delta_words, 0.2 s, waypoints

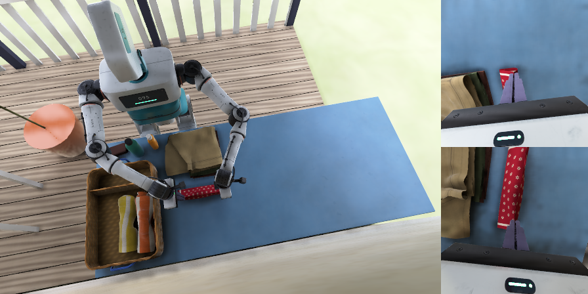R -231 1231 219, 20 98 4, 18 1 -98, 2. L -16 1232 257, 0 100 1, 17 1 -98, 2. Base. Camera 1296, -3 93 37, 100 3 0

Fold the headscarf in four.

R right 6 down 32 near 36 tipaway 0 close 2 L right 7 down 33 near 36 tipnear 1 close 2 B501500500
